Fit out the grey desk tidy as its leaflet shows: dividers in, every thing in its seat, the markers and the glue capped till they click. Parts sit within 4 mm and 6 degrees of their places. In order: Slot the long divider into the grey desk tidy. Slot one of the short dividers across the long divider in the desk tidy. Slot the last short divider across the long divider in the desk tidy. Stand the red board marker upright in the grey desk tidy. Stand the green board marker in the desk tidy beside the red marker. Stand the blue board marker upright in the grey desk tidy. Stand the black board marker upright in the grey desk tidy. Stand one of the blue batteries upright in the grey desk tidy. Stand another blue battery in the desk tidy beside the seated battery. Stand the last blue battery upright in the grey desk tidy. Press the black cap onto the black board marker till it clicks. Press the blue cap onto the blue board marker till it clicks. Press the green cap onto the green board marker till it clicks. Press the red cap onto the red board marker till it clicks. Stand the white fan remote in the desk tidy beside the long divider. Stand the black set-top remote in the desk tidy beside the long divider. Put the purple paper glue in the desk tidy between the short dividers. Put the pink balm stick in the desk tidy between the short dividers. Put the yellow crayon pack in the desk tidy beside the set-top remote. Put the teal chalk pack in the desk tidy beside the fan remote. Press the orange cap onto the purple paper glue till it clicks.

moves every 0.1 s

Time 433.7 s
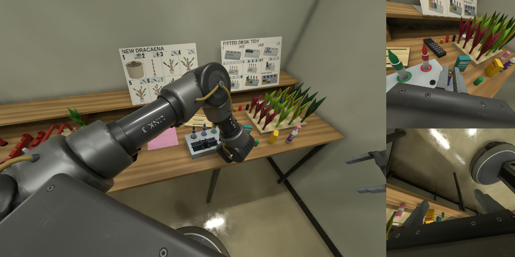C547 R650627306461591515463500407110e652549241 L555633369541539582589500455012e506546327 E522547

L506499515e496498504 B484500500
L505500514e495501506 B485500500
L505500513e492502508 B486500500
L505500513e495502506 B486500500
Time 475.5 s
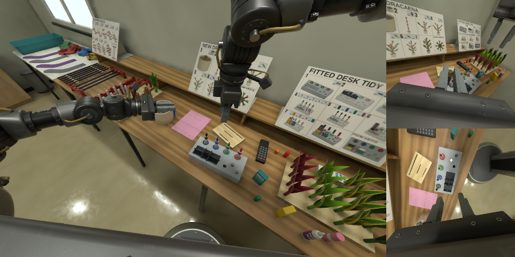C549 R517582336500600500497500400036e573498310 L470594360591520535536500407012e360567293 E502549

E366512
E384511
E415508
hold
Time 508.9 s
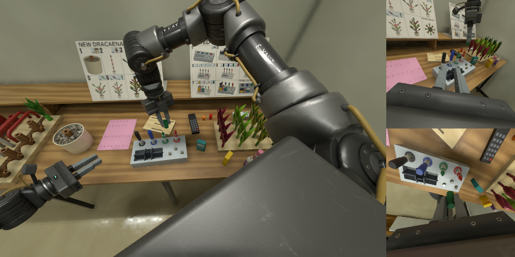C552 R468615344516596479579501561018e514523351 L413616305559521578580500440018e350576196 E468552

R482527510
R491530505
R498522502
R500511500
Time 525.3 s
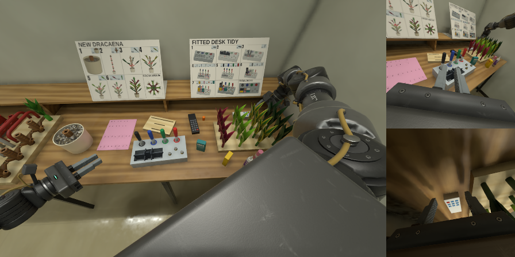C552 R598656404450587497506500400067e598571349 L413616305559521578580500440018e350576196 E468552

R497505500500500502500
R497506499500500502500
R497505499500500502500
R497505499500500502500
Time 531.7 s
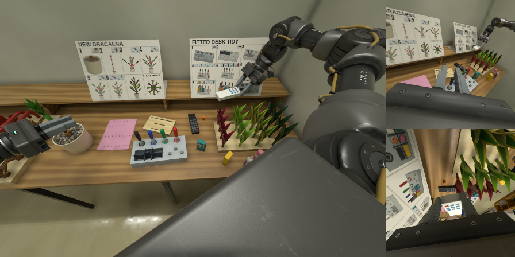C552 R552610394449585485539507408045e607542345 L402584322559521578580500440018e348561205 E468552

R438490473500483500500
R437489472499483500500
R437489472499483500500
R438489472499483499500
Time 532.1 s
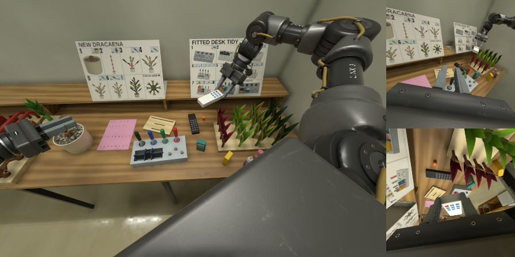C552 R527606383455585474559507420045e596538352 L402584322559521578580500440018e348561205 E468552

R440489472500483499500
R439488471500483499500e454485516
R439488471500483499500
R440487472500484499500
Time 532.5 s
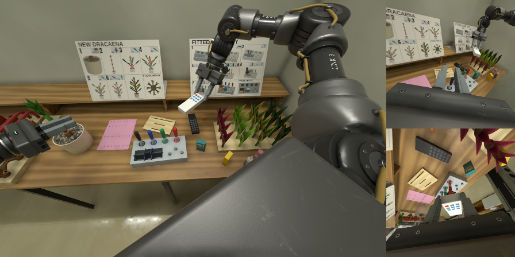C552 R506602373463586465575506434045e578532358 L402584322559521578580500440018e348561205 E468552

R440487472500484499500
R441487471500484499500
R442488471500483499500
R442488471500484498500e430483495
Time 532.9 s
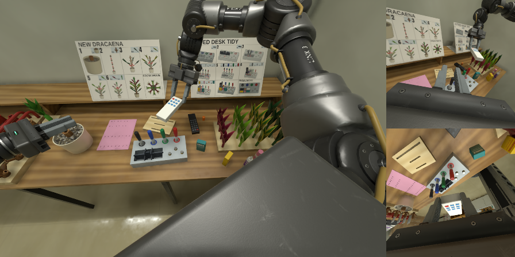C552 R482597361474587458588504453045e553527360 L402584322559521578580500440018e348561205 E468552

R441487472500484498500e427481489 Le499497500
R442487472501484498500
R443487472501484499500
R448489474501486499500
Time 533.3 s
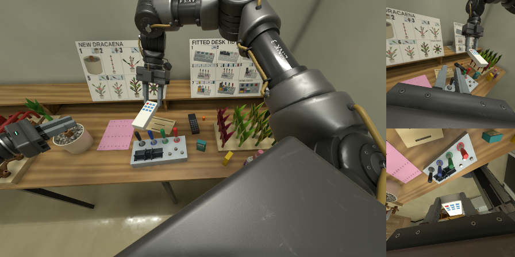C552 R456592349488588453597501477045e523520354 L402584322559521578580500440018e348561205 E468552

R459490479501489499500
R472494485501493499500
R487496493501496500500
hold
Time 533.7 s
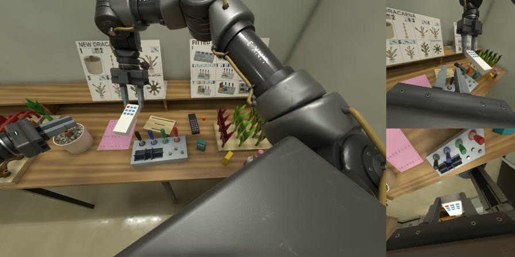C552 R444589342495588454599500488045e505517344 L402584322559521578580500440018e348561206 E468552

hold
R501500501
hold
B500500499
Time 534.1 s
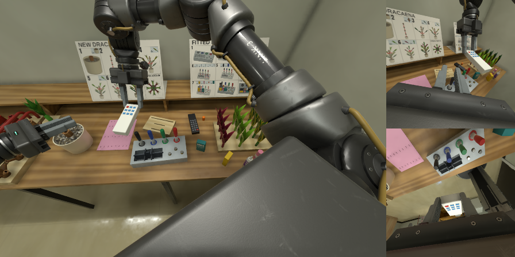C552 R443589342495588454599500489045e505517344 L402584322559521578580500440018e348561205 E468552

B500500493
B499500485
B499500476
R502500501 L502499501 B499500469
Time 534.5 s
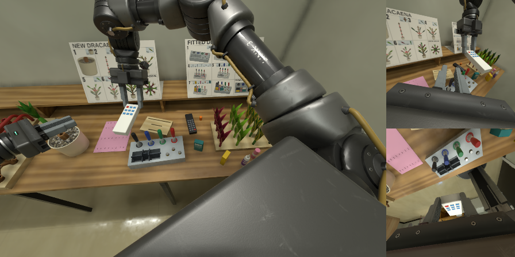C552 R444589342495589454599500489045e505517344 L402584322559521578580500440018e348561205 E468552

L502499501 B499500461
R501500501 B498500454
L501500501 B497500447
B497500440
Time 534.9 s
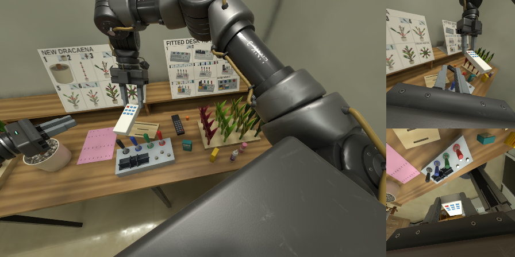C552 R444589342495589454599500489045e506517344 L402584322559521578580500440018e348561206 E468552

B497500435
R501500500499501500500 B497500429
B497500426
R501500500 L501500500 B497500422
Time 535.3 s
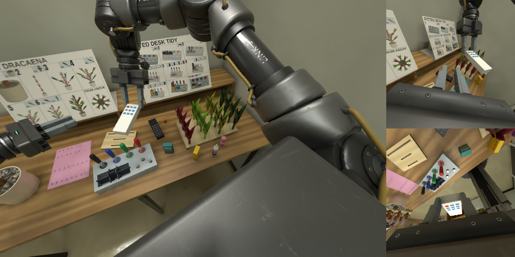C552 R444589342494588453599500488045e509517344 L402584322559521578580500440018e348561210 E468552

B496500418
B496500416
B496500414
R501499500 B496500413
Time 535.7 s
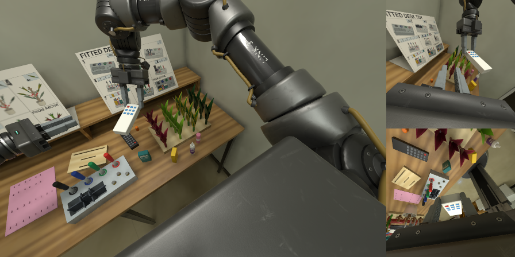C552 R444589342494588453599500488045e510517344 L402584322559521578580500440018e348561211 E468552

B496500412
B497500413
B497500413
B496500416
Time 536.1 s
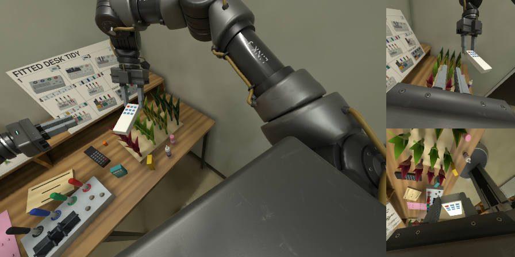C552 R444589343494588453599500488045e506517344 L402584322559521578580500440018e348561206 E468552

B496500418
B496500422
B497500426
R500500499 B497500431
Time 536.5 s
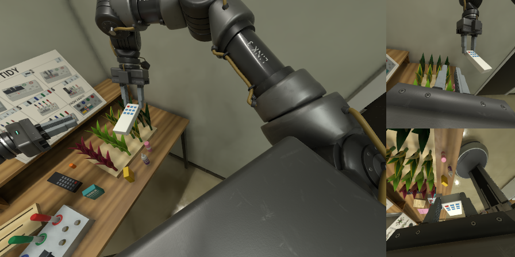C552 R444589343494588453599500488045e505517344 L402584322559521578580500440018e348561206 E468552

B497500437
B497500443
B498500450
R499499499 B498500456
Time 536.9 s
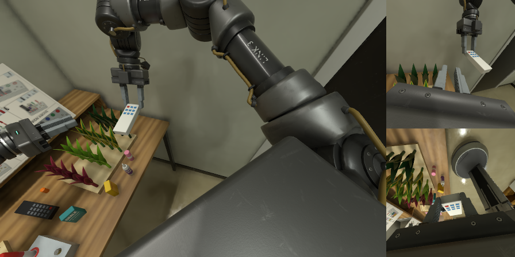C552 R444589342494588453599500488045e505517344 L402584322559521578580500440018e348561206 E468552

L499500499 B498500464
B498500472
B499500479
R500499498 B500500488
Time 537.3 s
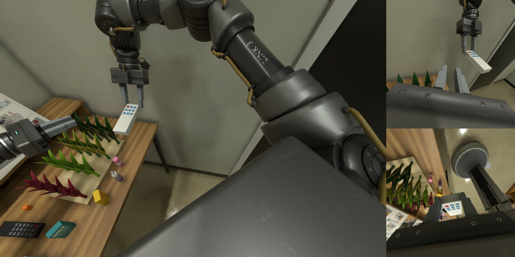C552 R444589342494588453599500488045e505517344 L402584322559521578580500440018e348561206 E468552

R499500499500499500500 L499500499 B499500495
B492500500
B480500501
L501498497 B466500500
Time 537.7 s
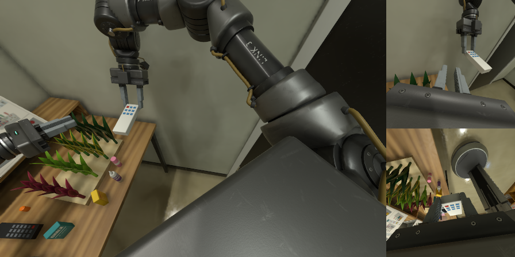C552 R444590342495588453599500489045e506517342 L402585322559521578580500440018e349561204 E468552

B454500499
R504496496 B444500498
B437500499
B435500499
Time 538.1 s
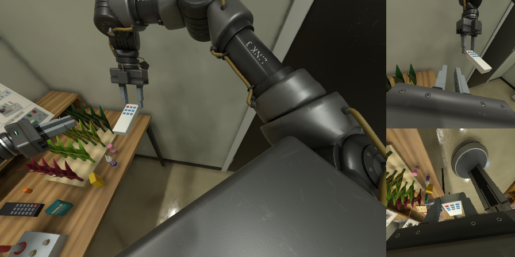C552 R443589342495588453599500489045e506517341 L402584322559521578580500440018e349561203 E468552

B436500500
B441500500
B448500500
B457500500
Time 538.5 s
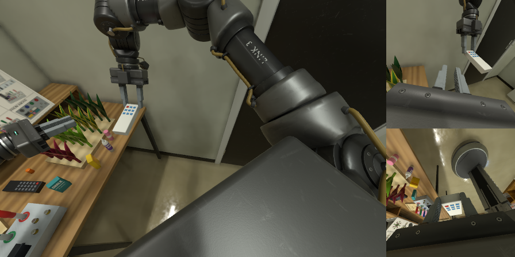C552 R443589342495588453599500489045e504517345 L402584322559521578580500440018e347561206 E468552

B469500500
B483500500
B494500502
B500500510
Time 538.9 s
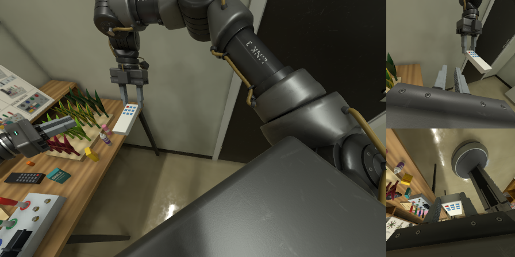C552 R443589342494588453599500489045e504517345 L402583322559521578580500440018e347561206 E468552

B500500521
R499500499 L499500499 B499500532
B498500541
R499498496 L499499496 B498500549
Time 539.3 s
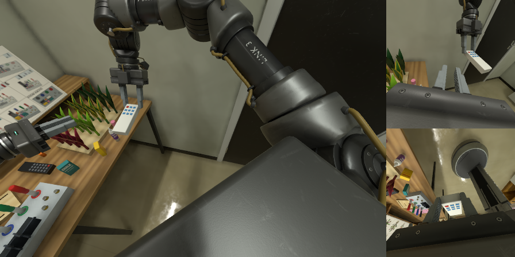C552 R443589342495588453599500489045e502517343 L402584322559521578580500440018e348561202 E468552

B498500557
B498500564
L500500500 B497500571
B497500576
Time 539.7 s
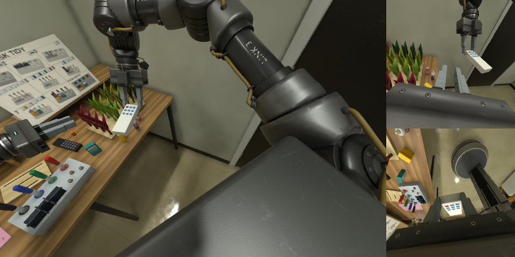C552 R443589342495588453599500489045e505517343 L402584321559521578580500440018e348561204 E468552

R499499498 B497500579
L500499498 B496500582
B496500585
B496500585
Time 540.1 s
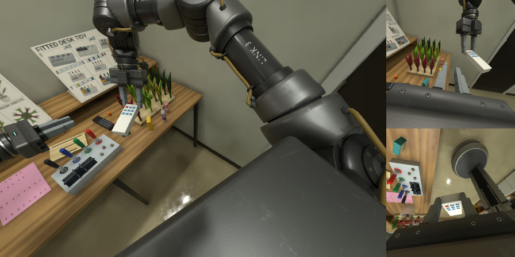C552 R443589342495588453599500489045e504517343 L402584321559521578580500440018e348561204 E468552

B497500583
B497500580
B497500576
B497500571
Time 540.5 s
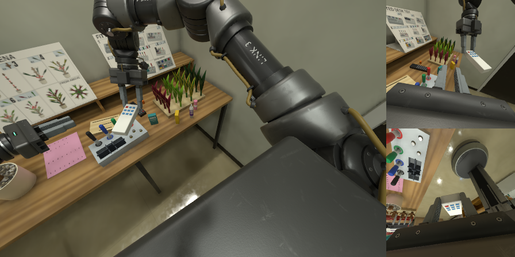C552 R443589342495588453599500489045e504517343 L402584321559521578580500440018e348561205 E468552

B497500564
L501499501 B498500558
B498500550
L501500501 B498500540
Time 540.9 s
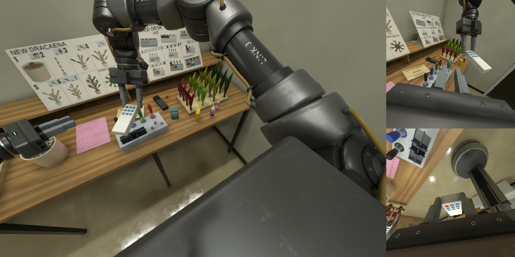C552 R443589342495588453599500489045e504517344 L402584322559521578580500440018e348561205 E468552

R502500501 B498500531
L502500501 B499500521
B500500510
R502500501 L502500502
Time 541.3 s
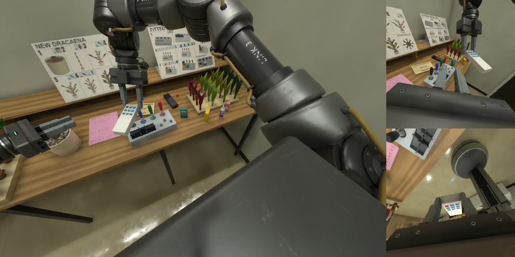C552 R443589342495588453599500489045e505517344 L402584322559521578580500440018e348561206 E468552

hold
R501500501
hold
hold
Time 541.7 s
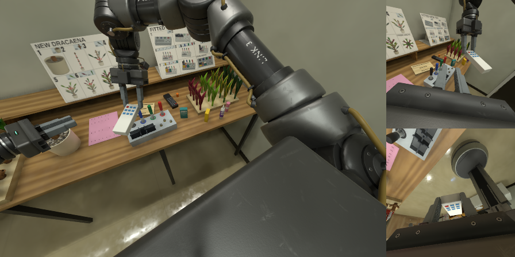C552 R443589342495588453599500489045e505517344 L402584322559521578580500440018e348561205 E468552

hold
hold
R501496500
R500494501502499501500
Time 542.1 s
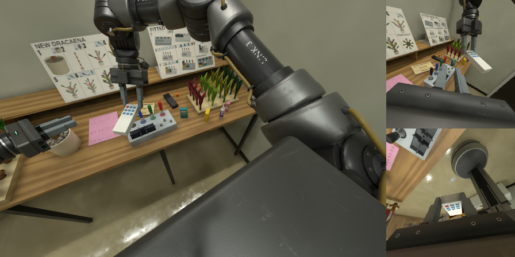C552 R443589342495588453599500489045e505517344 L402584322559521578580500440018e348561205 E468552

R498500508511496503500
R497511517521493506500
R496517523528491507500e516489504
R495517525531489508500
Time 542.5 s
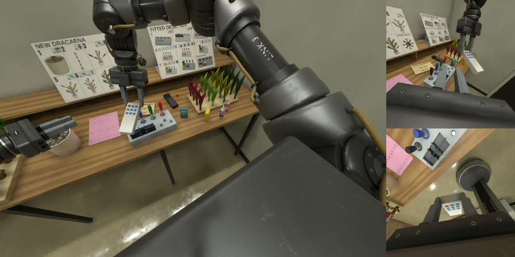C552 R442592348492596475600508498045e509514345 L402584322559521578580500440018e348561205 E468552

R495516525531489508500
R494515524531489508500
R494514525532489507500
R494513525532489507500
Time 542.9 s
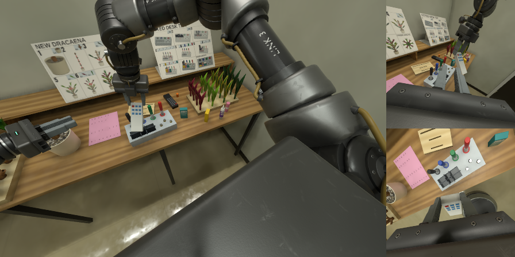C552 R440598358482597516597515519045e511511345 L402584322559521578580500440018e348561205 E468552

R494513524531489506500
R494514523531490506500
R495515522532490506500
R495517521532490506500
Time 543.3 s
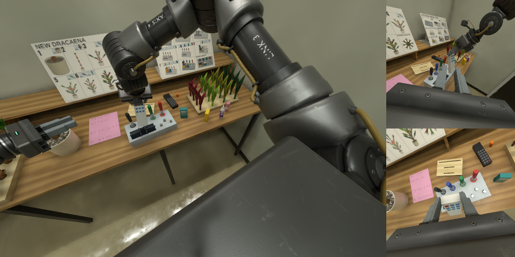C552 R437604367469580551592511538045e508514344 L402584322559521578580500440018e348561205 E468552

R496525518529491505500e482537505
R497533514524493503500e485554511
R498534509516496502500e491552511
R500527505508499501500e493537506
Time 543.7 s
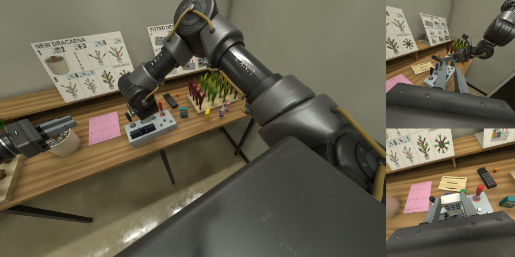C552 R436615373459557571587501550045e503530347 L402584322559521578580500440018e348561205 E468552

R501515501503500501500
R501505499501500500500
hold
hold
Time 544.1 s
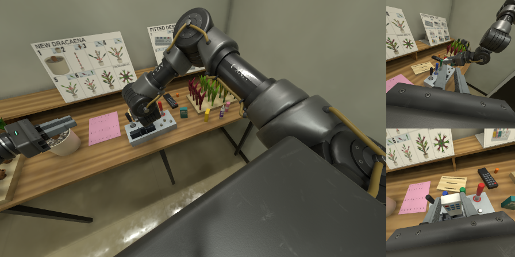C552 R436619373459555572587500550045e502535348 L402584322559521578580500440018e348561206 E468552

hold
R500499500501500499500
R501500499e501506502
R501505499501500499500e503515505
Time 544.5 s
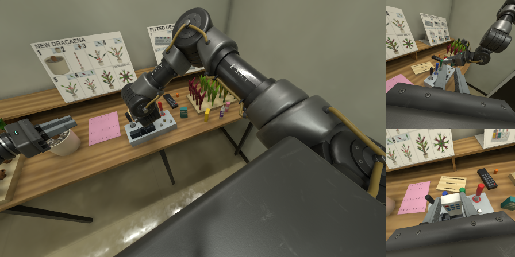C552 R436618373459555573587499550045e502536348 L402584322559521578580500440018e348561205 E468552

R502512500e504517505
R501515501
R500516501
R500516500
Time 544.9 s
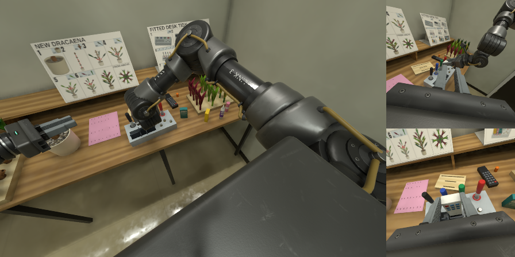C552 R436624373459555573587498550045e502542349 L402584322559521578580500440018e348561205 E468552

R500517499
R500518499
R500518500e500517502
R501515500e505518504
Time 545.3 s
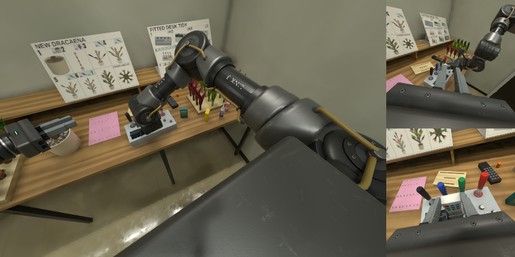C552 R436630373459555573587498550045e502548349 L402584322559521578580500440018e348561205 E468552

R501512500e506516504
R501506500e504509503
hold
hold
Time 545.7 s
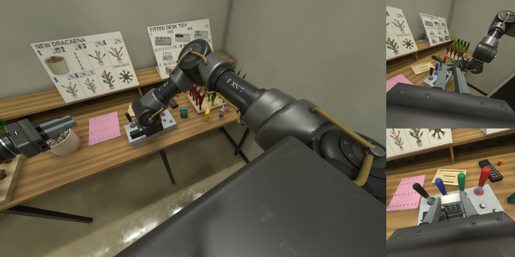C552 R436634373459554573587498550045e503552350 L402584322559521578580500440018e348561206 E468552

hold
R500501500500500500510
hold
hold
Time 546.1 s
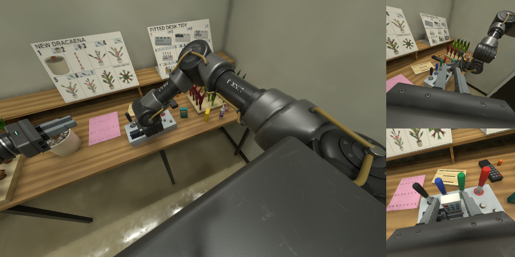C552 R436634373459554573587498550055e503552350 L402584322559521578580500440018e348561205 E468552

hold
R501498498
R505490490
R509480485
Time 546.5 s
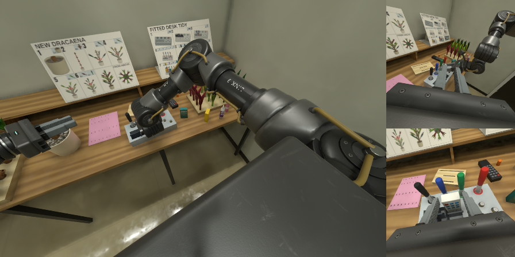C552 R437632371459554573587498550055e503552350 L402584322559521578580500440018e348561205 E468552

R509468491499500499500
R507461506498500499500
R509466525496500498500
R513479540494500498503
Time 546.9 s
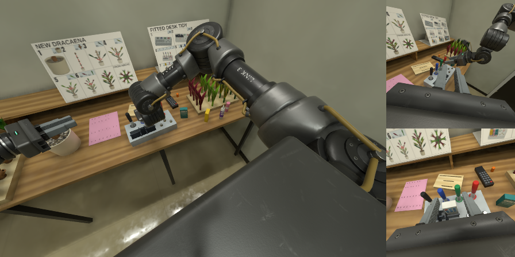C552 R441619375460558571587498550055e509543353 L402584322559521578580500440018e348561206 E468552

R518494553492500497500e549486518
R521505559490499496504e546494516
R522513561490499496500e538501512
R523518561491498496500
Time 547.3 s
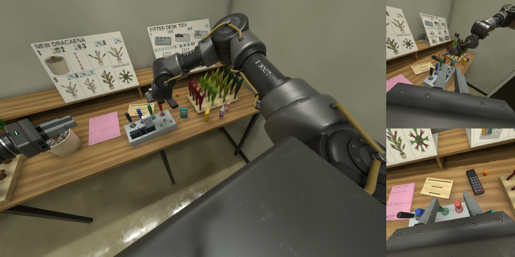C552 R448621398463569563586500550059e526540359 L402584322559521578580500440018e348561205 E468552

R525525558491498496500
R526531555491498495503
R527538550492498495500
R526544545493497495500e499537501 Le500499500
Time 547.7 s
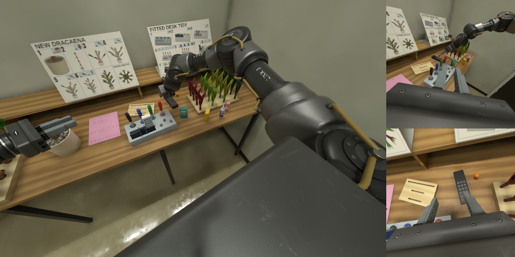C552 R458634420467578553585500553062e532547361 L402584322559521578580500440018e348561205 E468552

R522551535494498496500e493543497
R516554524495499497500
R509547513
R504533505
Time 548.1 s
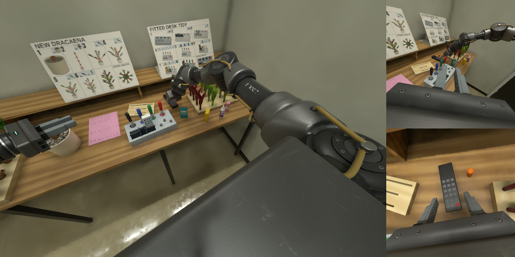C552 R464653429469582548584501554062e527564359 L402584322559521578580500440018e348560205 E468552

R501517501
R501507500
R500501500500499500500
hold
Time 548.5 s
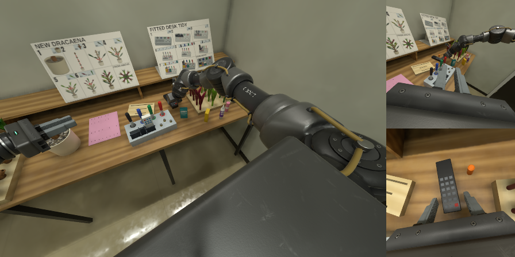C552 R464656429468582548584500555062e526568359 L402584322559521578580500440018e348560205 E468552

R500500500500500500500
R500504499
R499511499
R499515499
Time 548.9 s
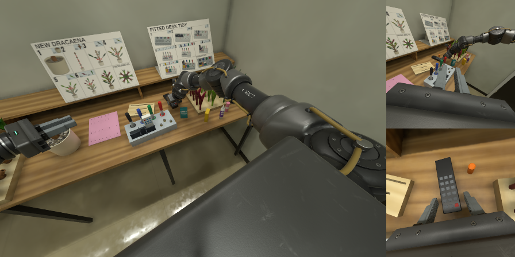C552 R464658429468582548584500555062e525569358 L402584322559521578580500440018e348560206 E468552

R499517498
R500512499500500499460
R500506499500500499460
R499501500500500500460
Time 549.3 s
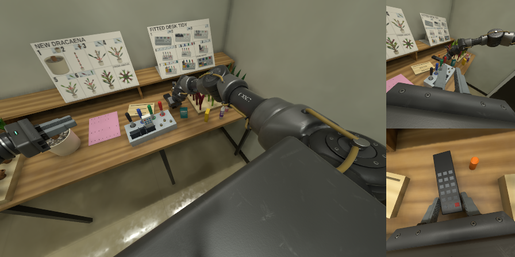C552 R464663428469582548584500555046e523573356 L402584322559521578580500440018e348560205 E468552

R500500500500500500460
R500500500500500500490
R500500500500500500490
R500497500500500500490
R500491500
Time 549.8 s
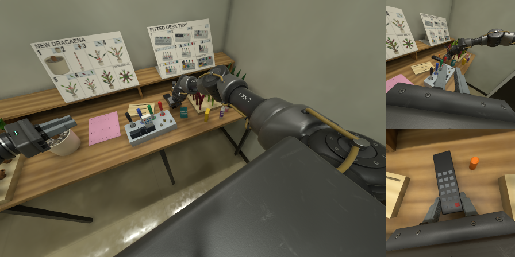C552 R464663428469582548584500555045e523573356 L402584322559521578580500440018e348560205 E468552

R499478498502497498500
R497462493505491495500e517467511
R493451489508483490500e517459510
R490449484511477486500e513460508
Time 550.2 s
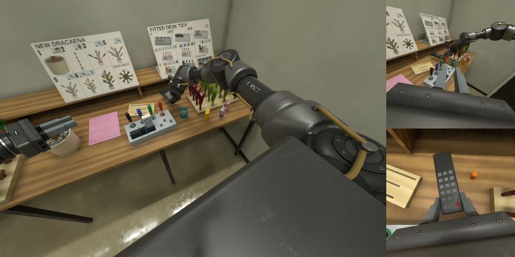C552 R462647426469581549574487567045e528562360 L402584322559521578580500440018e348561205 E468552

R488453481514474484500e509461505
R486457480515473483500e503463502
R486461479515474483500e499467500
R484463477515474483500e497470498
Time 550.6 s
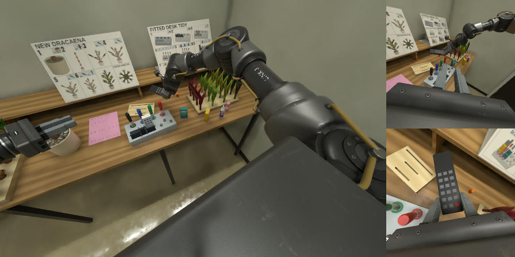C552 R457630417469578555539458582045e530547361 L402584322559521578580500440018e348560205 E468552

R484465474515474483500e496472497
R482466473515474483500e495472495
R482468471515474483500e495476495
R482469469515474483500
